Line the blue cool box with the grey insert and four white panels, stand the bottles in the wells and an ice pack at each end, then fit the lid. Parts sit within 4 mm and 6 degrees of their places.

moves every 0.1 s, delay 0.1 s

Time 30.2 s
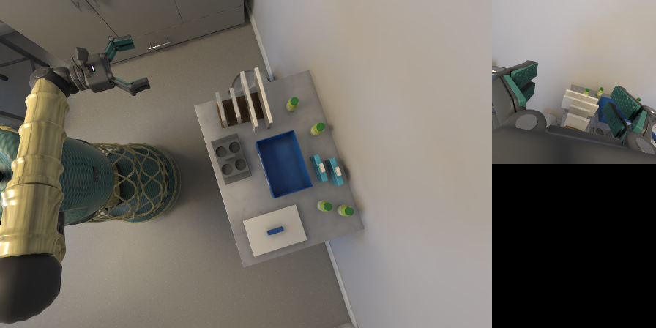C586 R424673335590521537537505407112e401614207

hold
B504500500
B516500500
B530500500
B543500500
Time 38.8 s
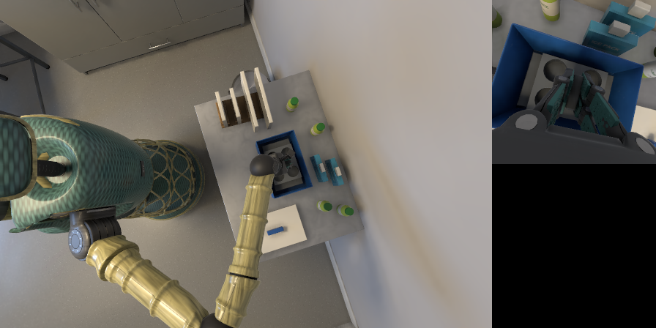C586 R536762272544589514530500405013e480674154

R500509500
R500507500
R500504500
hold
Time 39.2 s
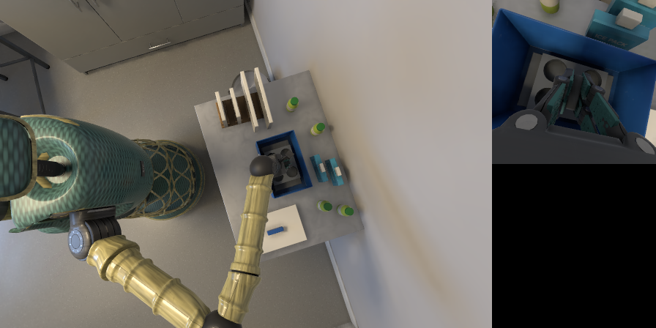C586 R536766271544589514530500405013e480675154

hold
R500501500500500500510
hold
hold
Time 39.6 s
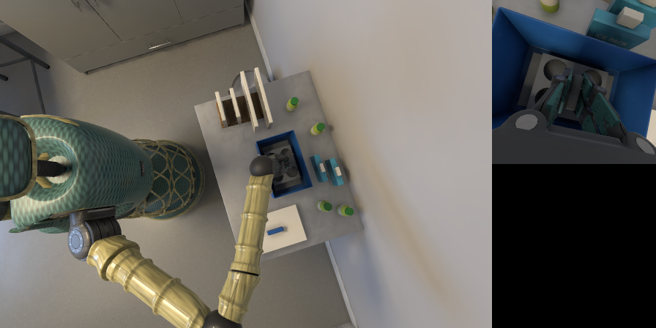C586 R536766271544589514530500405024e480675154

hold
R499493500
R499482500
R498468503500498499500e493488496
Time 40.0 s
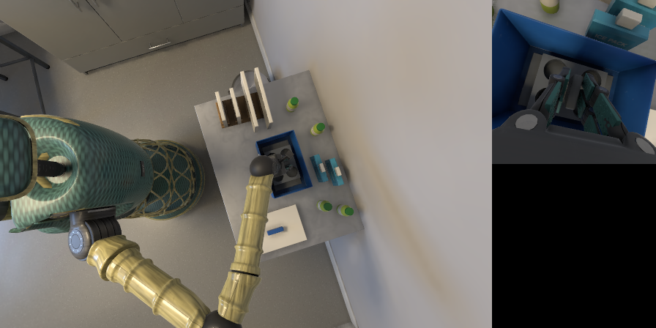C586 R536764271544589514530500405024e480675154

R497454508500495498500e491484496
R490456519501487497512
R482468535503477494500
R476484546505469493500
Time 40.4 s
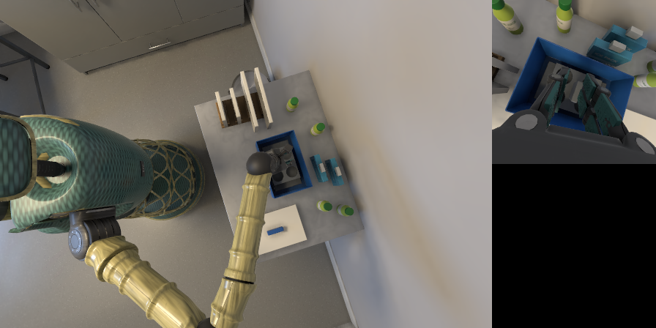C586 R531746280545586524548500412036e477668153

R474492550506466493500
R472494550507466493500
R471495550509465493500
R471495550510465495500e514527506
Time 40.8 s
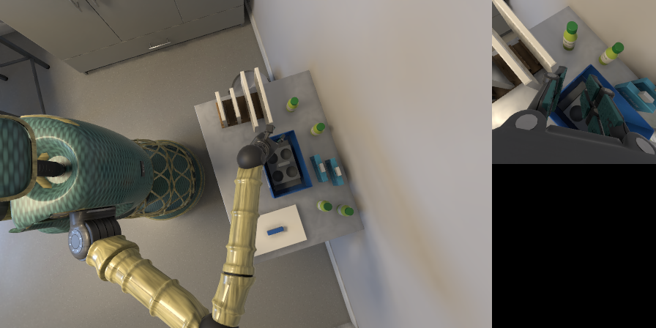C586 R521743298537579548580499440036e479671155

R472496549510465497500e517533509
R473495549510465498500e520540514
R472495548511466498500e523551520
R474497544510469500500e523558522
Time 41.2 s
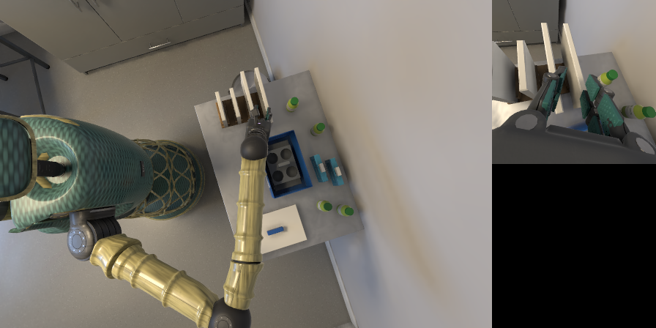C586 R508740322506569572600499493036e488688162

R478502538509473501500
R483506529507479501500
R489511518505487501500
R494511508503494501500
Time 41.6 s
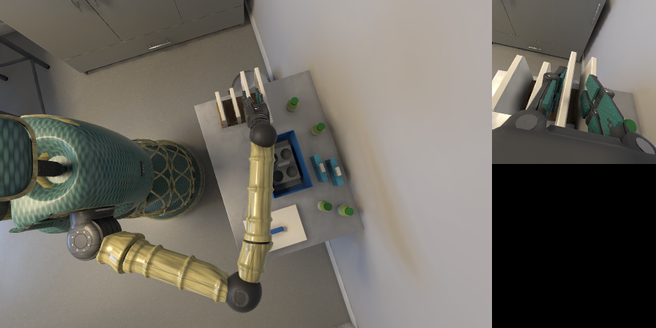C586 R501741333483563576598499522036e494705170

R497506503
hold
hold
hold
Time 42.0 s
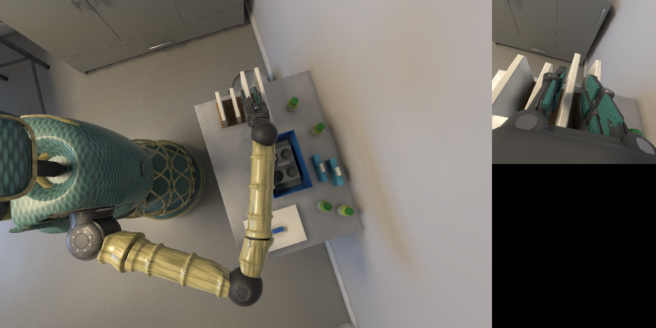C586 R500744335480561577597500525036e495710172

R499510503
R498518506
R498520507
R498515506500500500493
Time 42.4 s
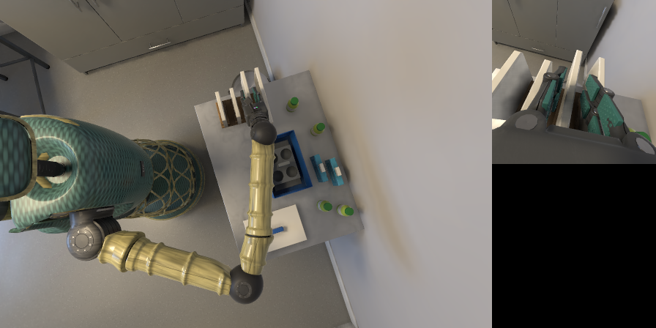C586 R500749336480561577597500525036e496712173

R498509503
R499504501500500500468
hold
hold
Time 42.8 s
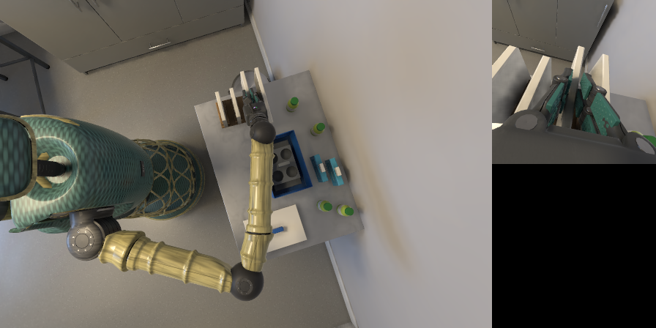C586 R499752337480561577597500525015e496714174

hold
R500498501
R500488500
R500475500
R500461497
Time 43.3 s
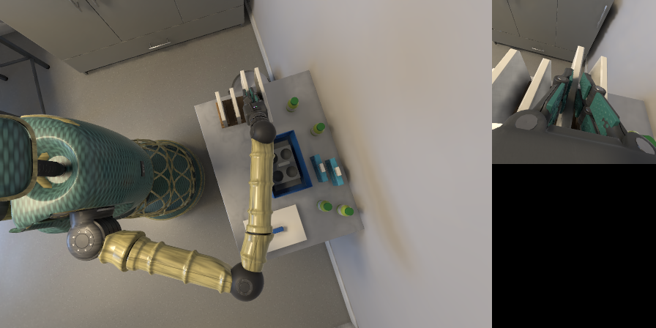C586 R500749337480561577597500525015e496713174

R501451494
R505448483500499500500
R508451471
R512463457500499501500
